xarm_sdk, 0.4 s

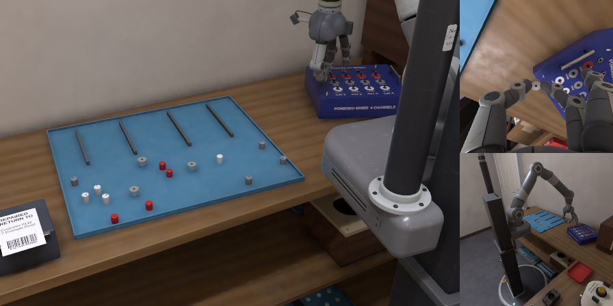R 605 -80 945, 2 -3 -100, 65 -76 4, 15, tips 0 -21 176, 30 94 177, 0 17 177, -30 95 176. Base. Camera -567 600 1549, 79 -28 -55, -33 -94 0
arm.set_servo_cartesian([605.2, -79.9, 945.4, 177.7, 0.2, 40.7])
arm.set_gripper_position(82)
arm.move_thumb(0.0, -20.7, 175.6)
arm.move_index(30.3, 93.9, 176.6)
arm.move_middle(0.0, 17.2, 177.4)
arm.move_ring(-30.3, 95.1, 176.4)
base.move(0.0, 0.0, 0.0)

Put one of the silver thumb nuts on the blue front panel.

arm.set_servo_cartesian([613.8, -104.2, 937.3, 177.5, 0.1, 37.9])
arm.set_gripper_position(1)
arm.move_thumb(0.0, -10.0, 171.8)
arm.move_index(30.3, 94.0, 176.5)
arm.move_middle(0.0, 0.9, 170.8)
arm.move_ring(-30.3, 94.7, 176.6)
